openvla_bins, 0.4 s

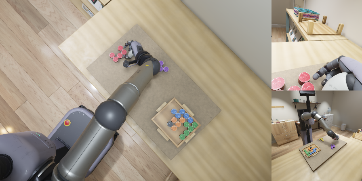R -47 -178 977, -59 6 81, 7 -99 13, 19, tips 12 17 104, 13 62 105, 6 37 62, -9 33 55. Base. Camera 998, 1 -13 -99

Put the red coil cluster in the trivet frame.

128 129 134 128 127 128 62 128 128 128 128 128 128 128 128 128 128 128 128 128 128 128
